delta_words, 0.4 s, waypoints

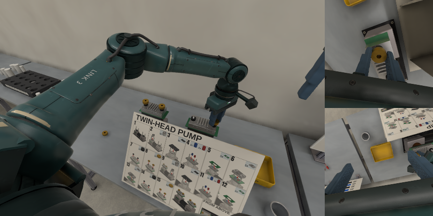R 294 129 170, 0 100 0, -88 0 48, 110. L 206 389 385, 0 100 0, -85 0 -53, 28. Base. Head 29 40. Camera 606, 0 64 76, 100 0 0

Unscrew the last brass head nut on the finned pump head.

R right 0 L up 1 ccw 45 close 28 B500500500
